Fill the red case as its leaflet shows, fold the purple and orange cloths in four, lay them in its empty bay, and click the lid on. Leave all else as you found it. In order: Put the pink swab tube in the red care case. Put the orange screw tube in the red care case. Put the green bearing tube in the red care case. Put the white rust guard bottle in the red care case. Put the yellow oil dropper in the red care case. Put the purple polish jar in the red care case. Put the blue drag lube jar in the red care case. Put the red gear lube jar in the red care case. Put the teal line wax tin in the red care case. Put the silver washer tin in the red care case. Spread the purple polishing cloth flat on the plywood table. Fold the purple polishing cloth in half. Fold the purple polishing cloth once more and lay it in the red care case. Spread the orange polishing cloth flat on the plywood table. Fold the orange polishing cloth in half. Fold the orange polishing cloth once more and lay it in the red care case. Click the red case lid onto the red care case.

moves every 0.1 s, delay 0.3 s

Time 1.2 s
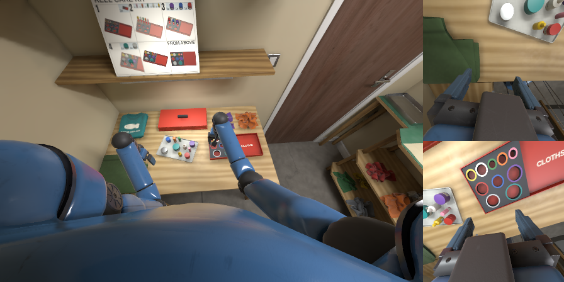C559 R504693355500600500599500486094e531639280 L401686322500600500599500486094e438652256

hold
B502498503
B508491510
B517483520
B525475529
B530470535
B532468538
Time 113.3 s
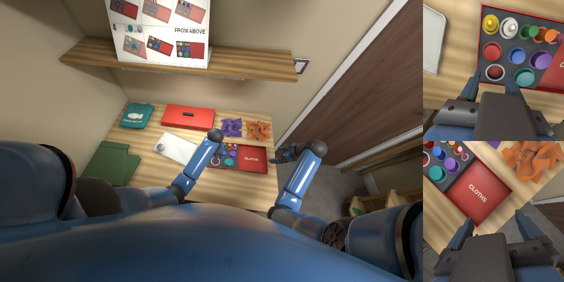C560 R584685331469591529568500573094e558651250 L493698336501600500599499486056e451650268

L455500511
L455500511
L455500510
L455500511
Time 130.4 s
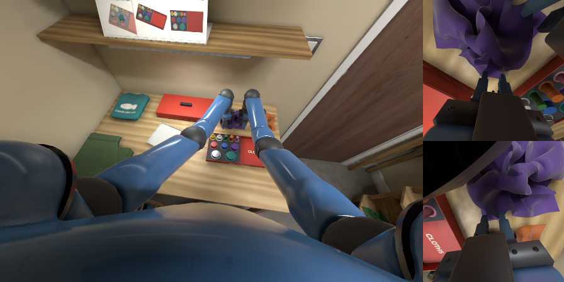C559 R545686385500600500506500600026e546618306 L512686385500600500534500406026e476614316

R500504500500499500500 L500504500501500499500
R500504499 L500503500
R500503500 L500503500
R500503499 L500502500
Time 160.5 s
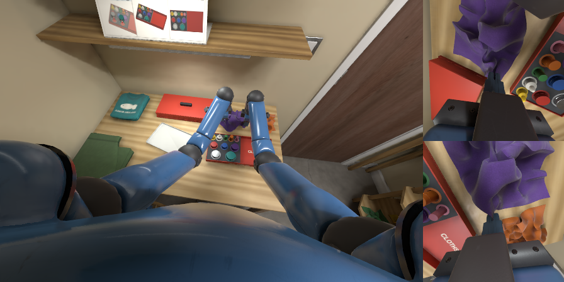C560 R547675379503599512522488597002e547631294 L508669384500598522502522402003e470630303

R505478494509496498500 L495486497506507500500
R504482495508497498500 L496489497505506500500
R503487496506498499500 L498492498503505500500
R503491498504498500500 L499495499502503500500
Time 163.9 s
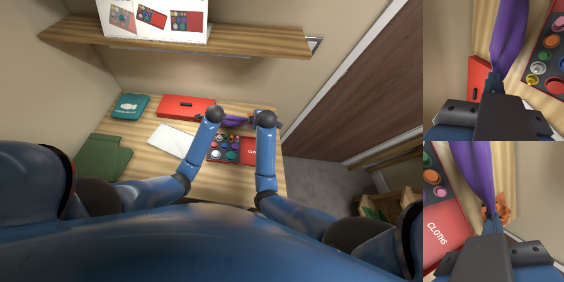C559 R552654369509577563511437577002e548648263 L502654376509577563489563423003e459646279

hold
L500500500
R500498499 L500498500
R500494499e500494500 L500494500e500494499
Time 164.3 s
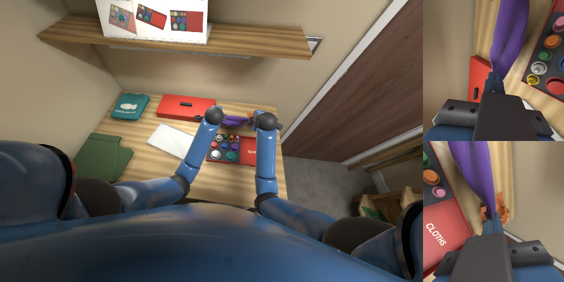C560 R552653369509576564511436576002e548648262 L502653376509577563489564424003e459646279

R500488500e500487500 L500488500e500488499
R500482500e500482500 L500483499e500482499
R500478499e500480501 L500478499e500480500
R500473499e500479503 L500473500e501479502
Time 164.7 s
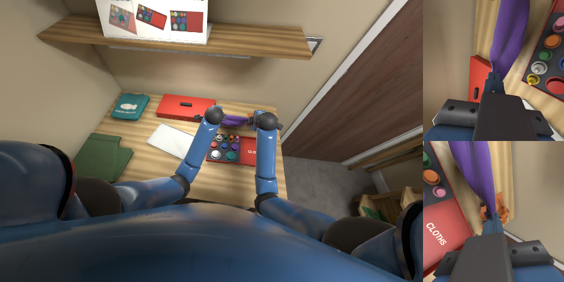C560 R552653369509577564511436576002e547647262 L502653376509577563489564424003e459645279

R500476500e500479502 L500475500e501479501
R500479500e500479500 L500479500e500479499
R500480500e500479499 L500481500e499480499
R500479500e500480500 L500480500e500480499
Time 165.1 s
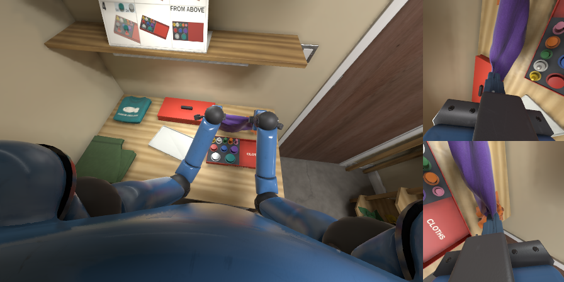C559 R552651369509576564511435576002e548647263 L502651376509577564489564424003e460645279

R500479500e500480500 L500479500e500480500
R500479499e500480500 L500478500e500480500
R500481500e500480499 L500480500e500480499
R500481500e500480499 L500481500e499480499
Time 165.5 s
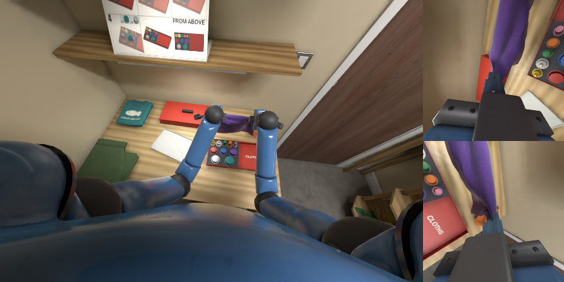C560 R552652369509576564511436576002e548647263 L502652376509577563489564424003e460645279

R500480500e500480500 L500480499e499480499
R500479499e500480500 L500479499e500480499
R500479499e500480500 L500479500e500480500
R500480500e500480500 L500480500e500480499
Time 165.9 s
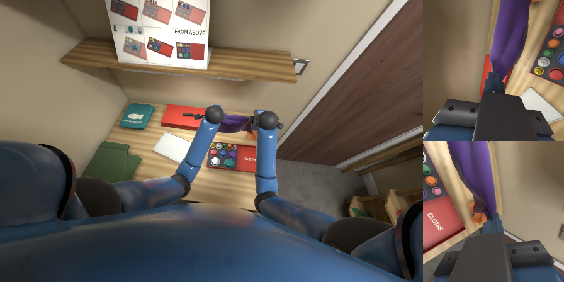C560 R552652369509576564511436576002e547647263 L502652376509577563489564424003e459645279

R500480500e500480500 L499480500e500480499
R500480500e500480500 L499481500e499480499
R500483500e500480498 L500483500e499481498
R500489500e500484497 L500489500e499484497
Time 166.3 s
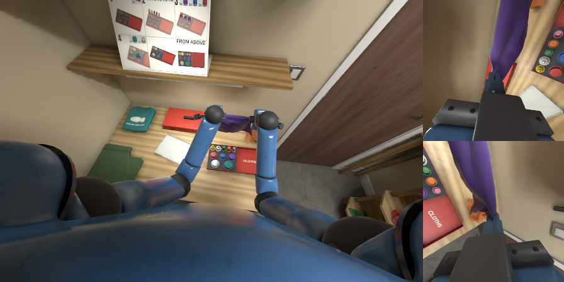C559 R552652369509577564511436576002e548647263 L502652376509577563489564424003e459645279

L500495499
hold
R500499500
hold
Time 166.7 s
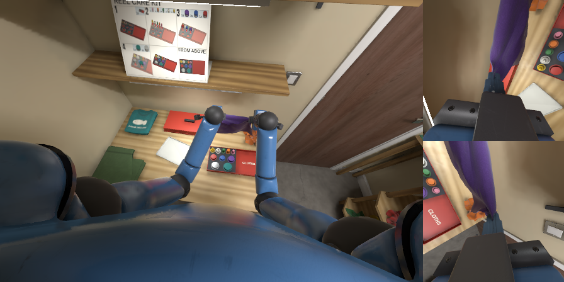C559 R552654369509577564511436576002e548648262 L502654376509577563489564424003e459646279

hold
L500499500
hold
hold
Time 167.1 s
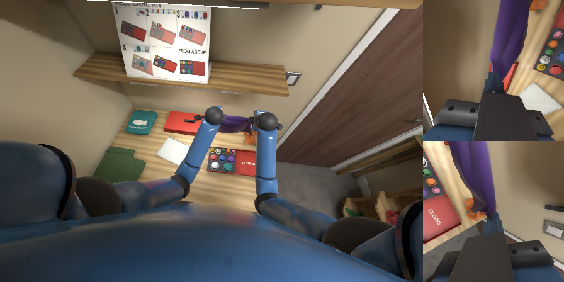C560 R552654369509577564511436576002e548648262 L502653375509577563489564424003e459646278

hold
hold
hold
hold
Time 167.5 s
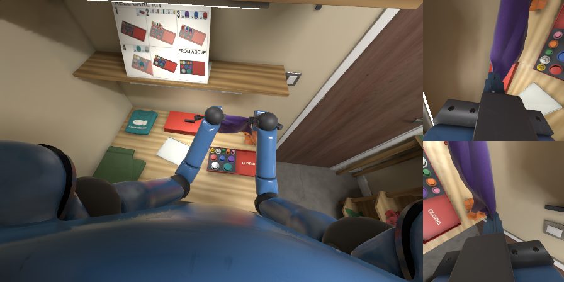C559 R552653369509576564511436576002e548648262 L502653376509577563489564424003e459646279

B497497500
B491491500
B485484500
B480479500
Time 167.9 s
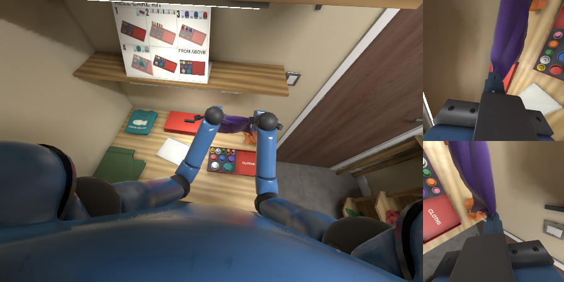C560 R552654369509577564511436576002e548648261 L502653375509577563489564424003e459646278

B475474500
B471470500
B469467500
B467465500
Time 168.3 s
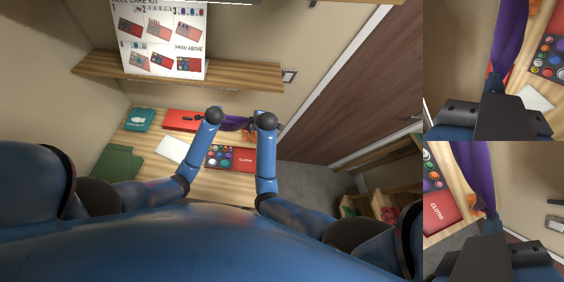C560 R552654368509577564511436576002e548648261 L502653375510577563489564424003e460646278

B466464500
B466464500
B466465500
B468467500
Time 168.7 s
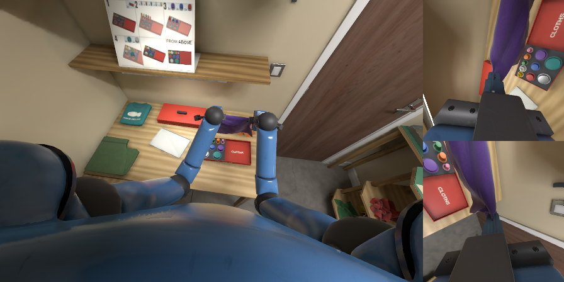C560 R552653369509577564511436576002e548648262 L502653376509577563489564424003e459646278

B471470500
B475474500
B479479500
B484484500
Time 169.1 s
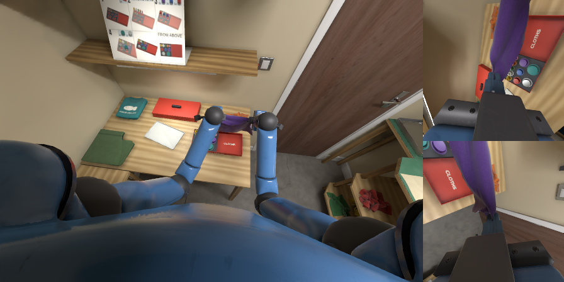C559 R552653369509576564511435576002e547648263 L502653376509577564489564424003e458646280

B490489500
hold
hold
hold
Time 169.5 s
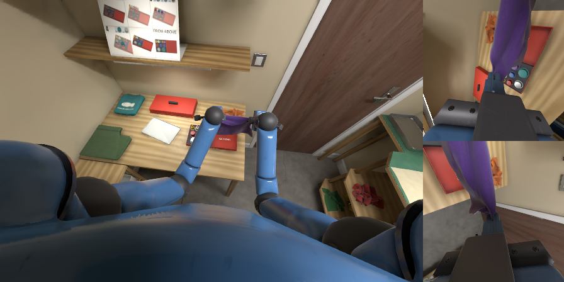C559 R552653369509576564511435576002e547648263 L502653376509577564489564424003e459646279

hold
hold
hold
hold
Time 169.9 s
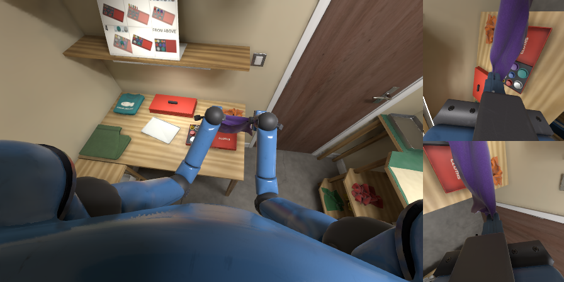C560 R552654368509577564511436576002e548648261 L502653375509577563489564424003e460646278

hold
hold
hold
hold
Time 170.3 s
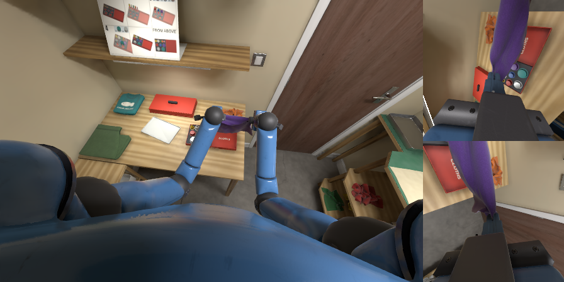C559 R552653369509576564511436576002e547648262 L502653376509577563489564424003e459646279

hold
hold
hold
hold
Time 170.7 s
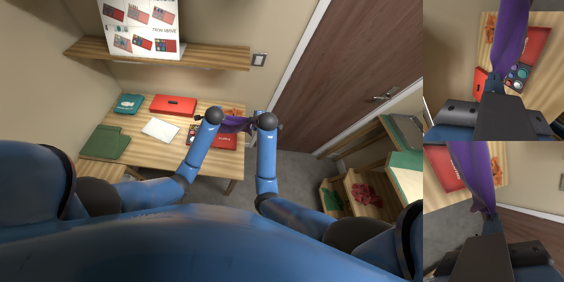C560 R552653369509577564511436576002e548648262 L502653376509577563489564424003e459646278

hold
hold
hold
hold
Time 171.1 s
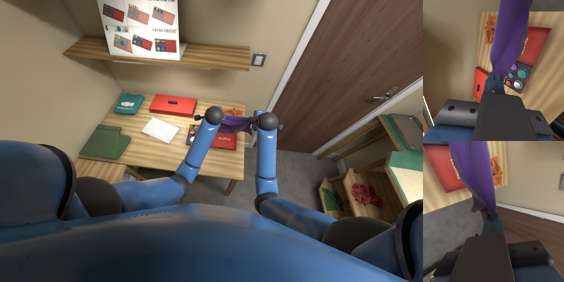C559 R552653369509576564511436576002e547648262 L502653376509577563489564424003e459646279

hold
hold
hold
hold
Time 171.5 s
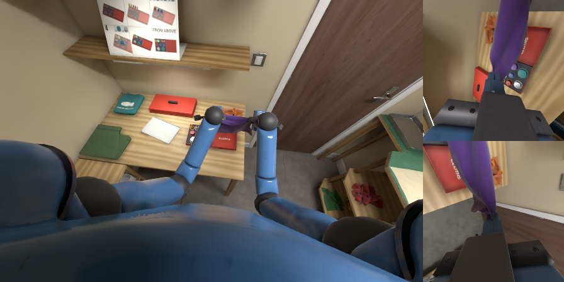C560 R552653369509576564511436576002e548648262 L502653376509577563489564424003e459646279

hold
hold
hold
hold
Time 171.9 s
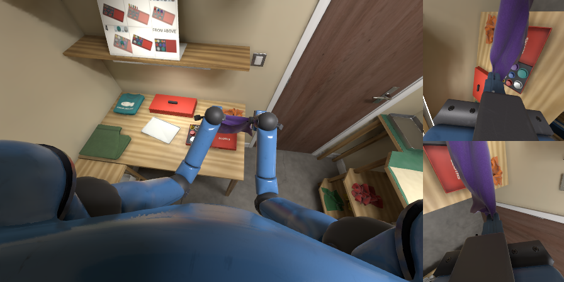C560 R552653369509576564511436576002e548648262 L502653376509577563489564424003e459646279

hold
hold
hold
hold
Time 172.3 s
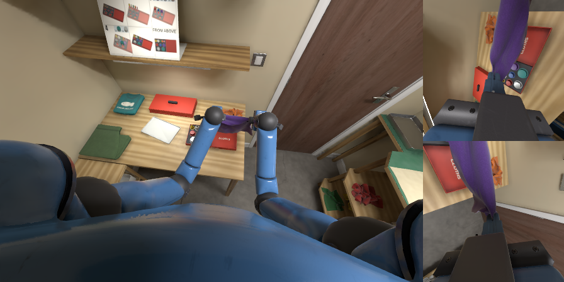C559 R552653369509576564511436576002e548648262 L502653376509577563489564424003e459646279

hold
hold
hold
hold
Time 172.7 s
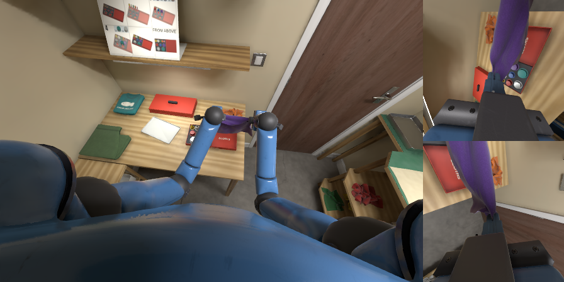C560 R552653369509576564511436576002e548648262 L502653376509577563489564424003e459646279

hold
hold
hold
hold
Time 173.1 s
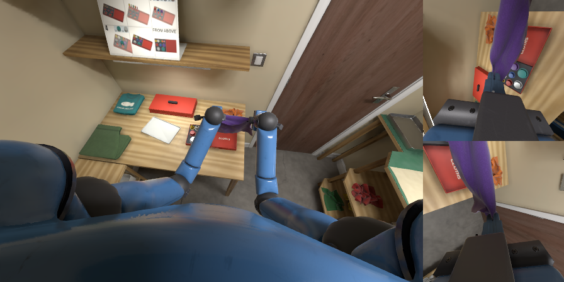C560 R552653369509576564511436576002e548648262 L502653376509577563489564424003e459646279

hold
hold
hold
hold
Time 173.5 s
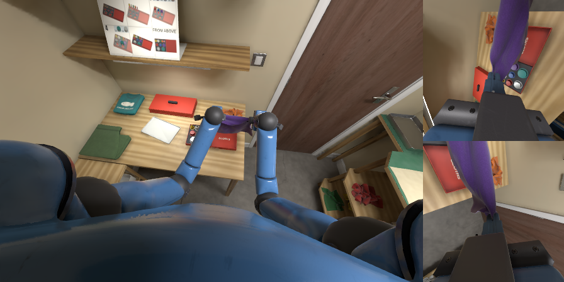C560 R552653369509576564511436576002e548648262 L502653376509577563489564424003e459646279

hold
hold
hold
hold
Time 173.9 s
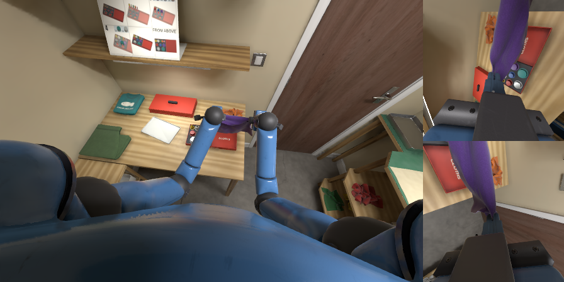C560 R552653369509576564511436576002e548648262 L502653376509577563489564424003e459646279

R499501496 L499500496
R499502491499500500500 L498502491499500500500
R498502484 L498503484
R497503479498500500500 L497503480499500500500
R496505475498500500500 L496505475498500501500
R496506473498500500500 L496506472497500501500
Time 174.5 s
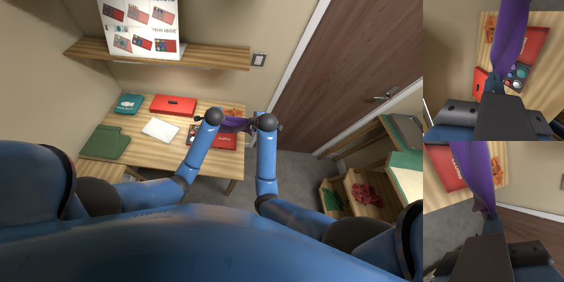C560 R552654366509577563511436576002e547649259 L501654373509577563489563423003e458647276

R496507471497500501500 L496506472
R496506471497500501500 L496506472498500500500
R495506472498500500500 L496507471497500500500
R495506472498500500500 L495507471497500500500
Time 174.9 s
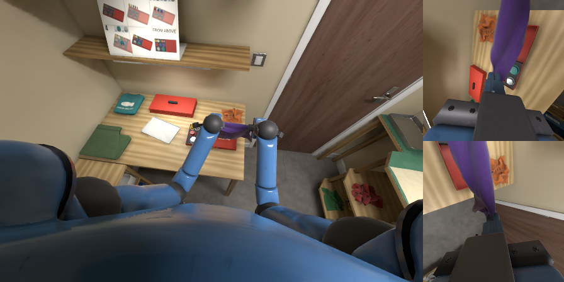C559 R550656355509579561511439578002e547651250 L500656362509579560489561422003e454650269

R496506472497500500500 L495506472497500501500
R496506471497500500500 L495506472
R495507471497500501500 L496507472498500500500
R495507471497500501500 L496507472497500500500
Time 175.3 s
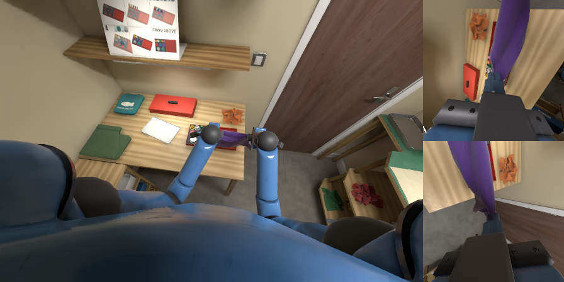C560 R548659343508581558511442580002e548653239 L498659349509581557489558419003e450652260

R496506472 L496506471497500501500
R496506472498500500500 L495506471497500501500
R496506472497500500500 L495507472497500500500
R496506472497500500500 L496507472497500500500
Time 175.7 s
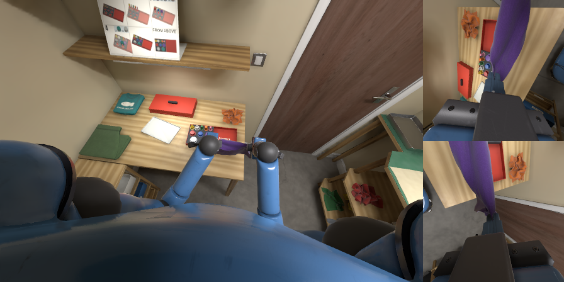C559 R546662330508584554512445583002e549652227 L496662337508584554488555417003e444653253

R495507472497500500500 L496507472
R495508472497500501500 L496508472498500500500
R496510473497500501500 L496511473497500500500
R496514474497500500500 L496514474496500501500
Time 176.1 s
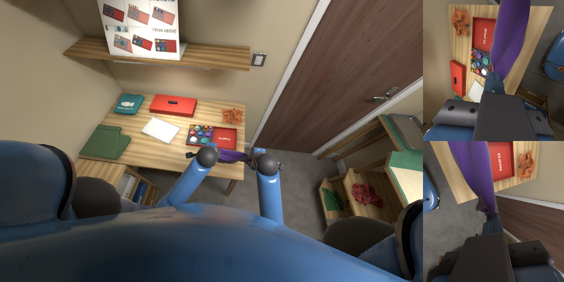C559 R544665318508585551512448585002e551651216 L494665325507586551488552415003e437653246

R497518477496500500500 L496517477496500501500
R497521480496500501500 L497521481496500501500
R498524485496500501500 L498524485495500500500
R499527489495500501500 L498527489495500500500
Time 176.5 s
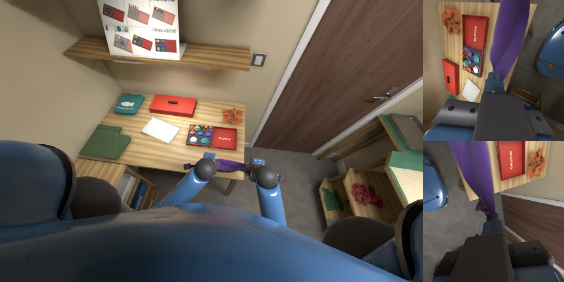C559 R542670306507588547512452587002e555647205 L492670313507588548488548413002e429651241

R499528494495500501500 L499529494496500500500
R499529497496500501500 L500529497496501501500
R500529499496500500500 L500529499496501501500
R500529500496500500500 L500529501496500500500
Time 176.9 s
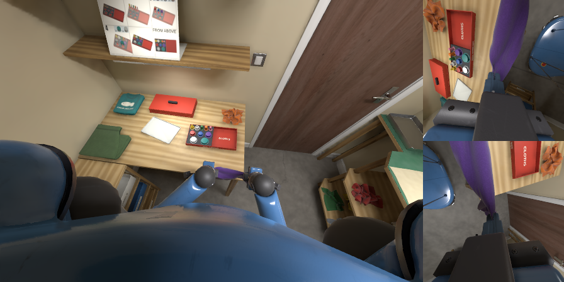C559 R541681300506591541513458590002e556645200 L491681307506591542488542410002e424650238

R500528503496500501500 L500528504496500500500
R501526507495500501500 L501526507495500501500
R502521515494500501500 L502521514494500501500
R503516521494500501500 L503515521494500501500
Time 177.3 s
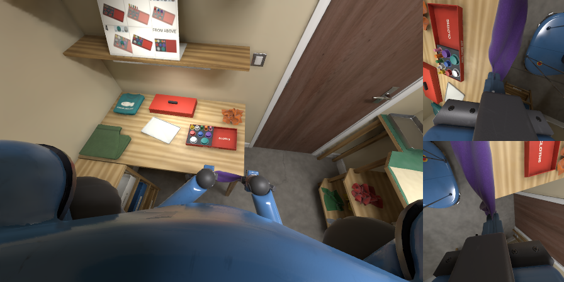C559 R541694300506593536513464592002e555646201 L491694307505593536487537408002e425650237

R504512525494500501500 L504511525494500501500
R504510525493500501500 L504510526494500501500
R504509525493500501500 L503509526494500501500
R503509525494500501500 L503509525494500501500
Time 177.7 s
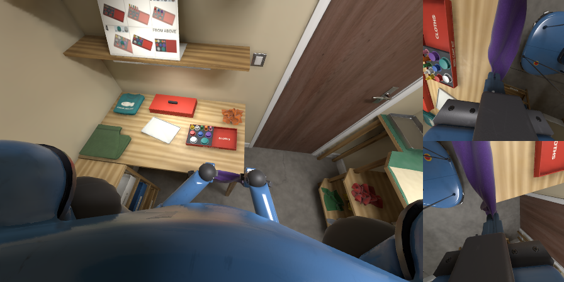C559 R542703307504596528514472595002e551650213 L492703314504596528486528405002e434652243

R503509525494500500500 L503510524494500501500
R503510524494500500500 L503510523494500501500
R503510522495500501500 L503510522494500500500
R503509519495500501500 L503509520495500500500
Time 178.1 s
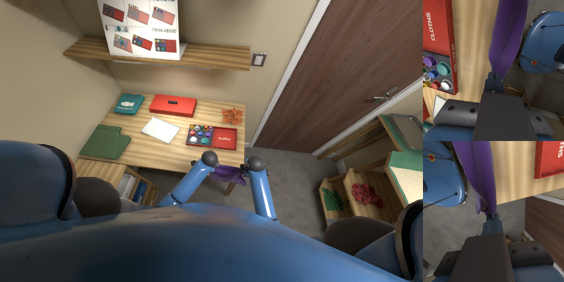C560 R544707318502598518514482597002e548653229 L493707325503598519486519403002e443653253

R502508516496500501500 L502508517496500501500
R502507514497500500500 L502507514497500501500
R502506512497500500500 L501506511497500500500
R501505510497500500500 L501505509497500500500
